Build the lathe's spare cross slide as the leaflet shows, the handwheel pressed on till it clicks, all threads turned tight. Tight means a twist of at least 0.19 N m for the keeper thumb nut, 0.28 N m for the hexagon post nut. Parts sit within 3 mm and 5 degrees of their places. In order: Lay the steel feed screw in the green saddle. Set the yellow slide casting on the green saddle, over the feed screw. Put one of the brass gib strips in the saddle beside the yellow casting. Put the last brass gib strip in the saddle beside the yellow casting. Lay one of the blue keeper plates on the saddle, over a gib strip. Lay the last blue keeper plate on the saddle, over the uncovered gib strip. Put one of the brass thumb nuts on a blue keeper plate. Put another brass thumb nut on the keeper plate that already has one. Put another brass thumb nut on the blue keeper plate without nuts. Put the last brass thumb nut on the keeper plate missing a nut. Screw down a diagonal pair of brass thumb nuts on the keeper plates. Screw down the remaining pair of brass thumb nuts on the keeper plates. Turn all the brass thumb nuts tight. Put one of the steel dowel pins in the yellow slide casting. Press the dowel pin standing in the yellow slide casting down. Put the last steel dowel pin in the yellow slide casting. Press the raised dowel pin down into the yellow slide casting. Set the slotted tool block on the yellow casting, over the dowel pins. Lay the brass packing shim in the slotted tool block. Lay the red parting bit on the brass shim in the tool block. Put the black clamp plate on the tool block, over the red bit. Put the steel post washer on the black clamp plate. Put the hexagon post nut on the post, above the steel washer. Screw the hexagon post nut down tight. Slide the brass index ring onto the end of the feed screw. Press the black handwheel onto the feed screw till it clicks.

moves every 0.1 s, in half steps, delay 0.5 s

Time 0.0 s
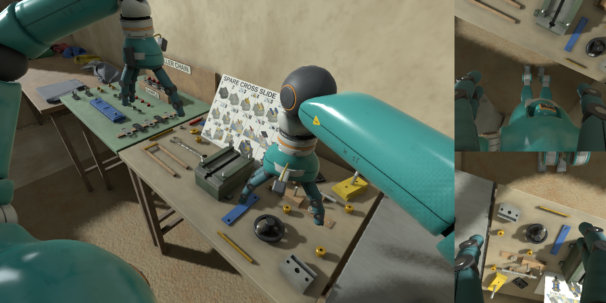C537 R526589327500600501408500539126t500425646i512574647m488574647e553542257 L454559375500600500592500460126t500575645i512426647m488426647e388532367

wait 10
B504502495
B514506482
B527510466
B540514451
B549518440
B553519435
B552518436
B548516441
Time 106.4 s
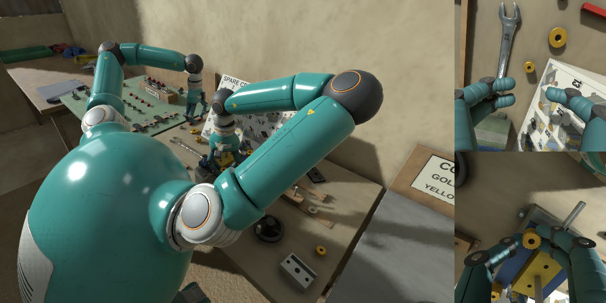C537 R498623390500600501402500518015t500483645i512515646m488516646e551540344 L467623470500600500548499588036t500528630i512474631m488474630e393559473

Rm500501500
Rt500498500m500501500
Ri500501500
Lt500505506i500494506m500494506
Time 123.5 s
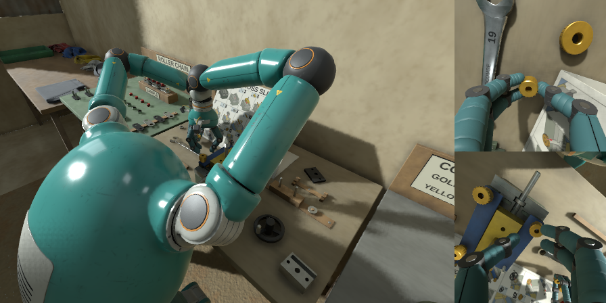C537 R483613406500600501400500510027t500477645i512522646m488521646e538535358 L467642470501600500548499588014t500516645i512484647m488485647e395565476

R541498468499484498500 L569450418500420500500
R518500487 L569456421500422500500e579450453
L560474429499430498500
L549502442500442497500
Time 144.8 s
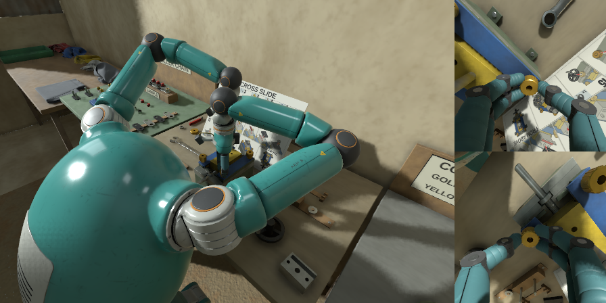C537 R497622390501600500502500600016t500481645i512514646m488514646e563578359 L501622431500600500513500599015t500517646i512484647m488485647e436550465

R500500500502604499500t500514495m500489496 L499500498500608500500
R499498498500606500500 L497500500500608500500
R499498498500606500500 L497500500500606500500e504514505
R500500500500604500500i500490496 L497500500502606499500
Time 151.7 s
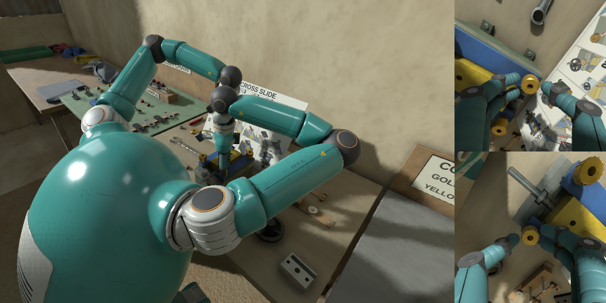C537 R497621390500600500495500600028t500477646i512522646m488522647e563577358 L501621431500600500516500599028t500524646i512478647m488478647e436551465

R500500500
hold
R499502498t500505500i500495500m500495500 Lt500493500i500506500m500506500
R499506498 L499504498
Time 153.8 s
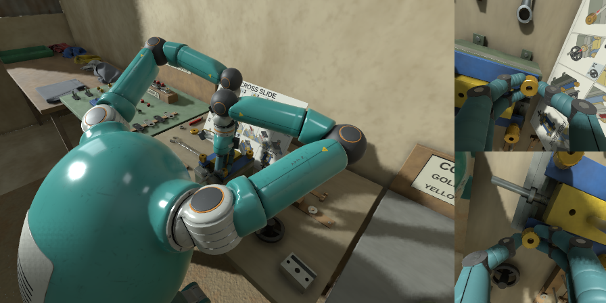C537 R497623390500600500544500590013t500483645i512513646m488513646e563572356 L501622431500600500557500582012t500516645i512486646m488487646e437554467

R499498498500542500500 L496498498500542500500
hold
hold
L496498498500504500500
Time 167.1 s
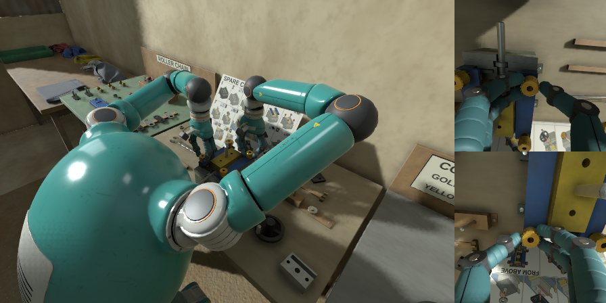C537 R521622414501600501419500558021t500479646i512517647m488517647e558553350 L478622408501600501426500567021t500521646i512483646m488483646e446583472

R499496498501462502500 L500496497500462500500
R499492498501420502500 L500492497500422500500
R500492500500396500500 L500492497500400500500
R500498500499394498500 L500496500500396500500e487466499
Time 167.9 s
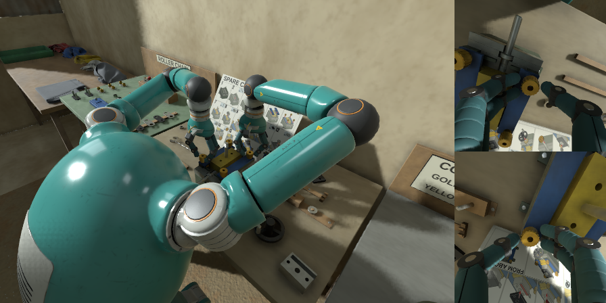C537 R521621414500600501402500521028t500477645i512522647m488522647e559555350 L478621407501600501406501533028t500523646i512478647m488478646e446580472

R501500502500394500500 L500500500500396500500e484468499
R500500500500394500500 L500500500500396500500
R500500500500392500500e504512502 L500500500500396500500
R500500500502392499500 L500500500500396500500
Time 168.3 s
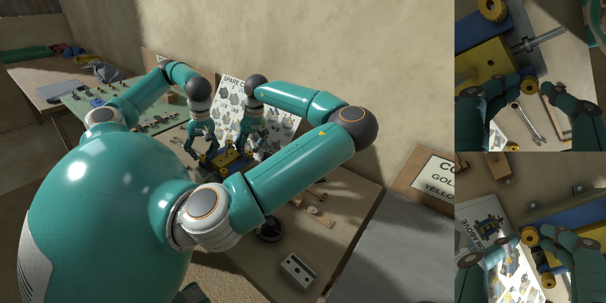C537 R521621414500600501418501443028t500477645i512522647m488522647e561559351 L478621407501600501410501456028t500523646i512478647m488478646e443573472

R500500500502394499500 L501500502500396500500
R500500500499394498500 L501500502500396500500e488472494
R500500500500392500500 L500498500500396500500
R500500500500392500500 L500498500500394500500
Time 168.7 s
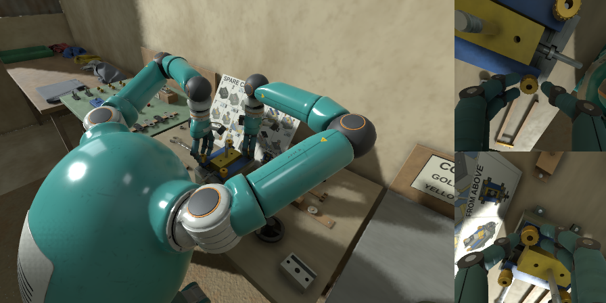C537 R521621414500600501485501401028t500477645i512522647m488522647e563564352 L478621407501600501469501405028t500523646i512478647m488478646e441567471

R500500500500392500500e502514503 L500500500500394500500e489472491
R500500500500392500500 L500500500500396500500
R500500500500394500500 L498500501500396500500
R500500500500394500500 L501500502500396500500e489472488
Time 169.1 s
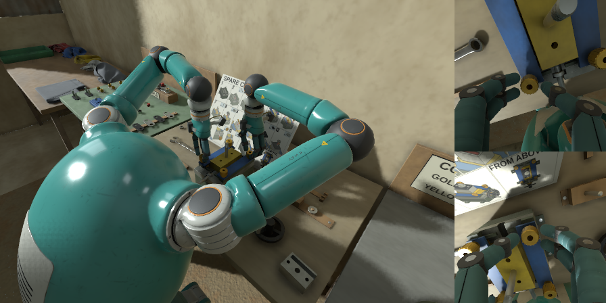C537 R521621414500600501561500421028t500477645i512522647m488522647e563567352 L478621407501600500546500411028t500523646i512478647m488478646e438561470

R500500500500394500500 L501500502500396500500
R500500500502394499500e502510503 L500500500500396500500
R500500500502392499500 L500500500500396500500
R500500500500392500500 L500500500500396500500e490468483
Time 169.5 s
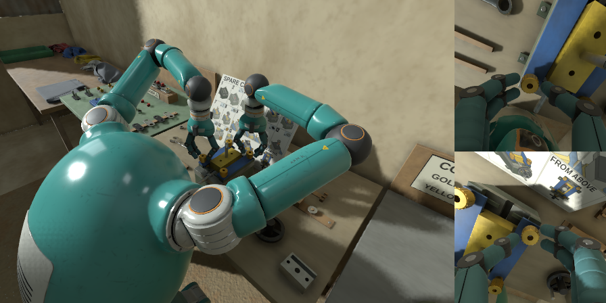C537 R521621414500600501598500482028t500477645i512522647m488522647e564571353 L478621407501600500592499462028t500523646i512478647m488478646e436555468

R500502500499392498500 L500500500500396500500
R500502500499392498500 L500502500500394500500
R500504500500394500500e503514500 L500504500500396500500
R501504502500396500500 L500504500500398500500
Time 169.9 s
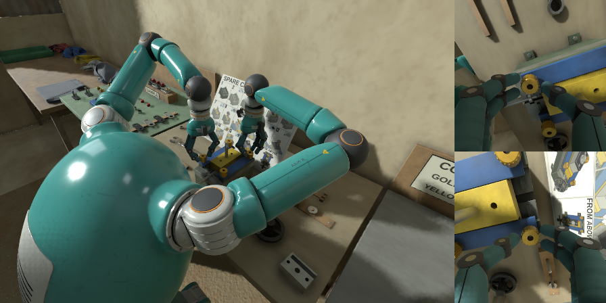C537 R521621414500600501575499566028t500477645i512522647m488522647e565575354 L478621407501600500588499548028t500523646i512478647m488478646e434549465

R500504500500430500500 L500502500500432500500
R500502500500472500500 L500502500500474500500
R500500500
hold
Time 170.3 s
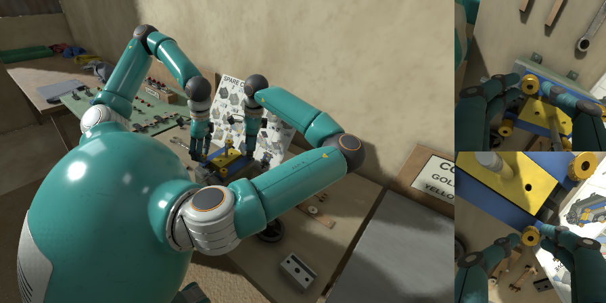C537 R521622414500600501502499600028t500477645i512522647m488522647e565579356 L478621407501600500526499596028t500523646i512478647m488478646e432543462

Rt500502500i500497500m500497500 Lt500496500i500502500m500502500
Rt500504500i500495500m500495500 Lt500494499i500505500m500505500
Rt500504500i500495500m500495500 Lt500494500
Rt500504500i500494500m500494500 Lt500499500i500505500m500505500
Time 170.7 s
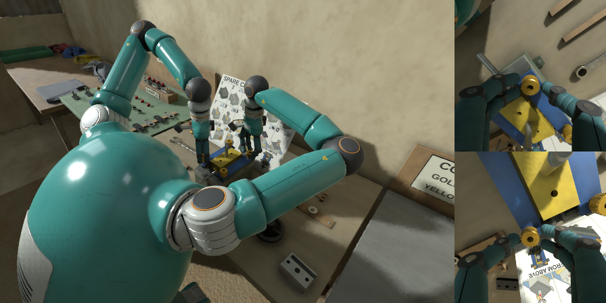C537 R521622414500600501461499592028t500477645i512522647m488522647e565581356 L478622407501600500486500599028t500523646i512478647m488478646e431540459

R498498501499500498500t500499500i500494500m500494500 Li500505500m500505500
Rt500499500i500494500m500494500 Li500505500m500505500
R500500500500502500500t500503499i500498499m500498499 L500500500500502500500i500500499m500505500
R500500500500536500500t500511496i500495497m500495497 L500500500500536500500t500493498i500503499m500503499e500504503
R499500498500580500500t500517494i500491496m500491496 L500500500500578500500t500487495i500508497m500507497
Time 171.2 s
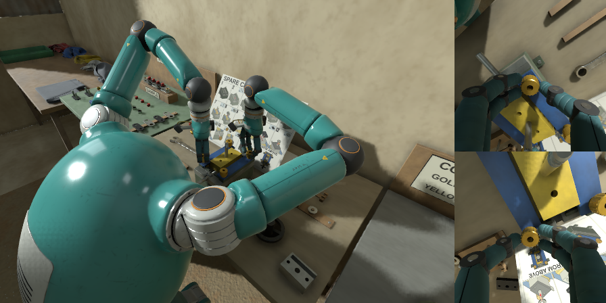C537 R521622414500600501462499592021t500480645i512518647m488518647e565581356 L478622407501600500487500599020t500520646i512482647m488482647e431540459

R500500500500602500500t500517493i500489495m500488495e501482492 L498500501500598500500t500485494i500510496m500508496
R500500500500608500500t500516494 L499500498500604500500t500488496i500509497
R500498500502608499500 L499500498500606500500i500510497
R500498500503608500500 L497500500500606500500t500487495m500509497e508526514
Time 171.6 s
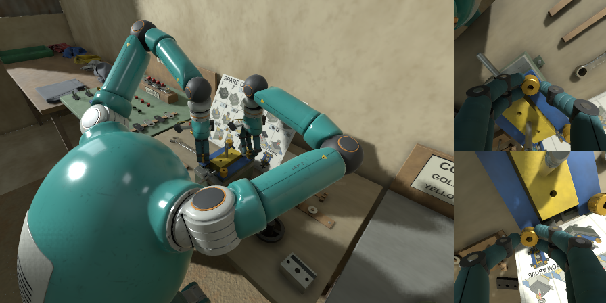C537 R521622414501600501462500593018t500479646i512514647m488514647e565580356 L478622407501600500487500599018t500521646i512484647m488485647e431540459

R498500501503606500500 L497500500500604500500t500488495i500509497m500507497
R498498501500608500500 L500500500500604500500t500487495m500508497
R500498500500608500500e496480495 L500500500500604500500t500485494i500511496m500509496e510524510
R500500500500608500500 L498500501500604500500
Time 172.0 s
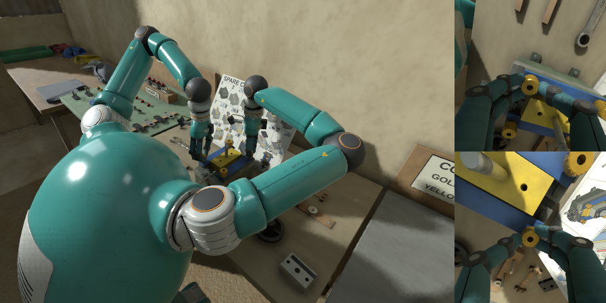C537 R521622414501600500531500595015t500482645i512514646m488514646e565577355 L479622407501600500552499585015t500518645i512485646m488486646e433545463

R500498500501608502500 L500498500500604500500
R500498500501608502500 L500498500500606500500e511526509
R500500500502606499500 L500500500500604500500
R500500500502606499500 L500500500500604500500
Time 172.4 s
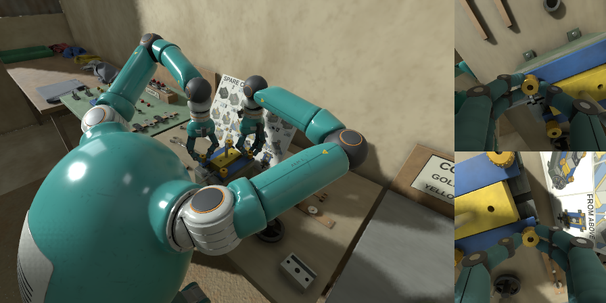C537 R521622414501600501590499543015t500482645i512514646m488514646e565575355 L478622407501600500597499522015t500518645i512485646m488487646e435551466

R500498500500608500500e495480496 L500498500500606500500e507522507
R500498500500608500500 L500498500499604498500
R500498500500608500500 L502498499499604498500t500485494i500512495m500511496
R499500498500606500500 L502498499500604500500e510526507
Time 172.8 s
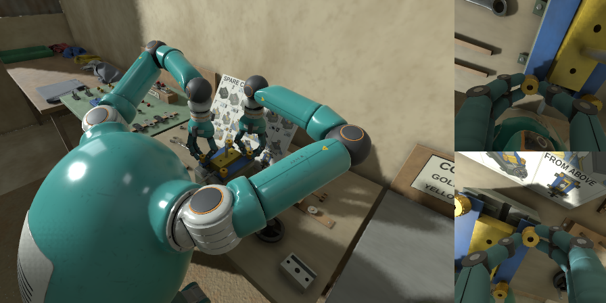C537 R521622414500600501593500463015t500482645i512514646m488514646e564571353 L478622407500600500584500446014t500518645i512485646m488487646e437557468

R499498498500606500500 L500498497500604500500t500484494i500513495
R499498498502608499500e494478495 L500498497500606500500
R499500498502608499500 L500498497498604501500e509526506
R499498498501608502500 L502498496497604500500
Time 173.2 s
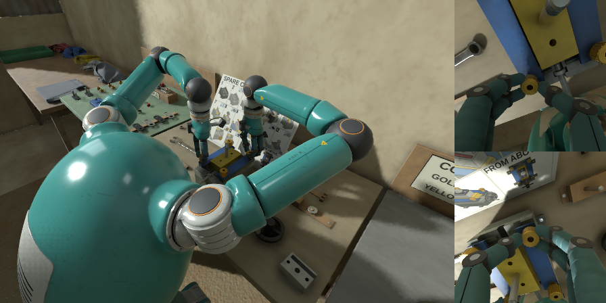C537 R521622414501600501537500407015t500482645i512514646m488514646e563567353 L478622407501600500521500402014t500518645i512485647m488487646e439563470

R499498498501606502500 L502498496499606498500
R499500498500606500500e492476496 L502498496499604498500e513524501
R499498498500608500500 L501498494500604500500
R497498500500608500500 L501498494500606500500
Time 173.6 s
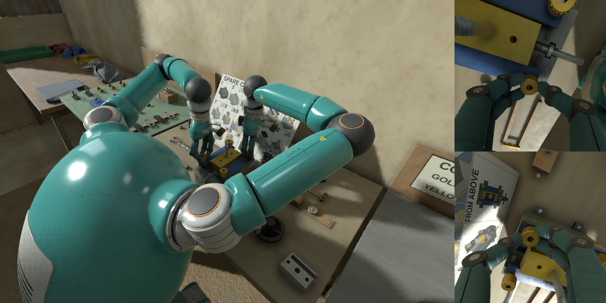C537 R521622414501600500468501405015t500482645i512514646m488514646e562564352 L478622408501600501453501412014t500517645i512485646m488486646e441569471

R497500500502608499500 L501498494498606501500e513524498
R497498500502604499500 L500498493497602500500
R499498498500570500500 L498498494499570498500
R499498498500528500500 L498498494
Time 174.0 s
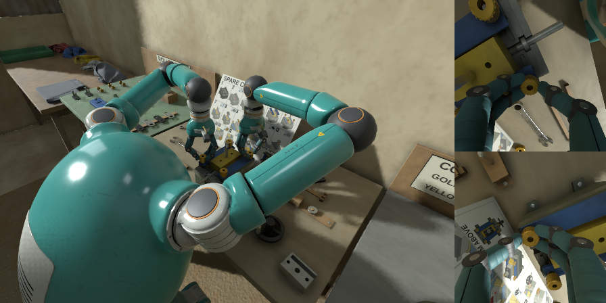C537 R521622414501600501405501468015t500482645i512514646m488514646e561559351 L478622408501600500402501481014t500518646i512485646m488486646e443576472

hold
hold
L499500498500500500500
hold
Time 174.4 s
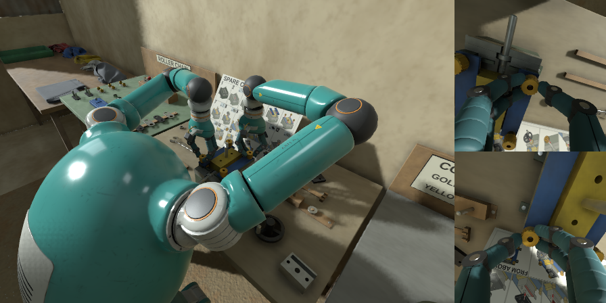C537 R521622414501600501412501547015t500482645i512514646m488514646e559555350 L478622408501600500417500556014t500518646i512486646m488487646e446582472

hold
hold
L499500498500500500500
hold
hold
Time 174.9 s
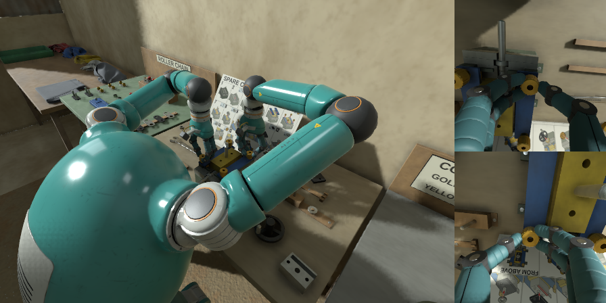C537 R521622414501600501418501558015t500482645i512514646m488514646e559554350 L479622408501600500425500566014t500518646i512486646m488487646e446583472

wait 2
Rt500509497i500494498m500494498 Lt500491497i500507498m500506498
Rt500501500i500499500m500499500 Lt500499500i500501500m500501500
Rt500499500i500501500m500501500 Lt500501500i500499500m500499500
Rt500498500i500503500m500502500 Lt500502500i500497500m500497500
Rt500497499i500504499m500503499 Lt500503499i500496499m500496499
Rt500497500i500504500m500503500 L500500500t500505500i500494500m500493500
Rt500497500m500503500 Lt500504500m500494500
Rt500499500i500504500m500504500 Lt500501500
R500500500500480500500i500503500 L500498500500480500500
R500496500500438500500t500501500 L499494496498438501500
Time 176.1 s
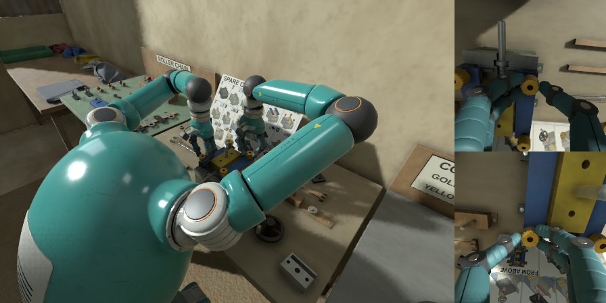C537 R521622414501600501418501558018t500480646i512515647m488516647e559554350 L479622408501600501425500566018t500520646i512484647m488485647e446583472

R500492500500406500500 L499492496498408501500
R501496502498398501500m500501500 L499494498501398502500e489462498
R501500502498396501500 L500498500501396502500
R500500500500396500500 L500500500500396500500
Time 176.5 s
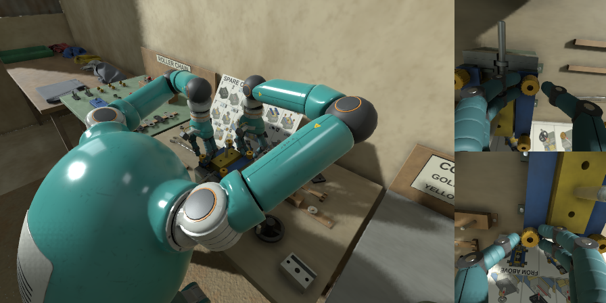C537 R521622414501600501418501557026t500476645i512519646m488519647e559554350 L478622408501600501425500566028t500524646i512479647m488478647e446583472

R500500500500394500500e504516505 L500502500500394500500
R500500500500394500500 L500500500500394500500e486468498
R499500498500396500500 L500498500500396500500
R500498500500396500500 L500498500500396500500
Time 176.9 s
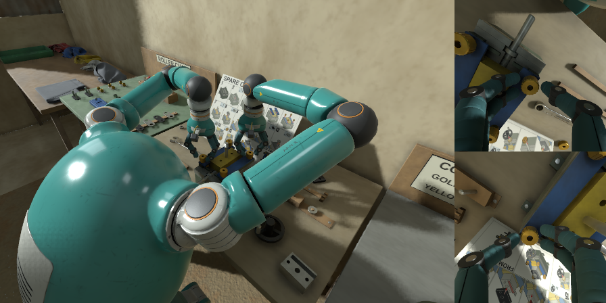C537 R521621414501600501400501500027t500477645i512521646m488521646e560558351 L478621407500600500401500511028t500523646i512478647m488478647e445577472

R500502500499394498500 L500502500501394502500e489470495
R498500501499394498500 L501500502501394502500
R500500500498394501500e502514506 L500498500500396500500
R501500502498394501500 L500498500502396499500
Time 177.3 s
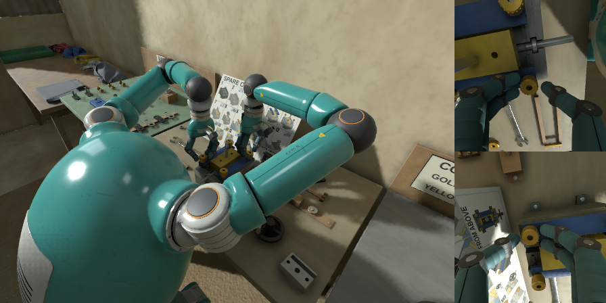C537 R521621414501600501430501429027t500477645i512521646m488522646e562562351 L478621407500600500422500437028t500523646i512478647m488478647e442571472

R500500500500396500500 L498500501500396500500e485470493
R500500500500396500500 L500500500500396500500
R500500500500396500500 L500500500500396500500
R500500500500396500500e502514503 L500500500500396500500
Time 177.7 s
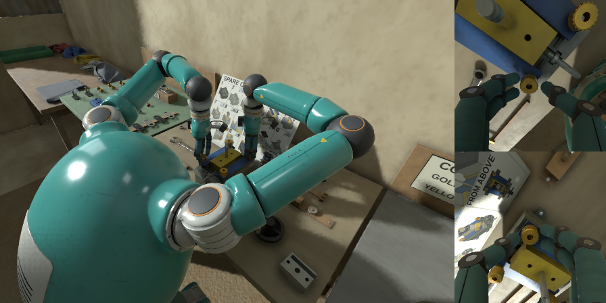C537 R521621414501600501502501400027t500477645i512521646m488522646e563566353 L478621407500600500491500400028t500523646i512478647m488478647e440565470

R500500500500396500500 L501500502500396500500e489470488
R500500500499396498500 L501500502500396500500
R500498500500396500500 L500500500500396500500
R500502500498394501500 L500500500501394502500e491470487
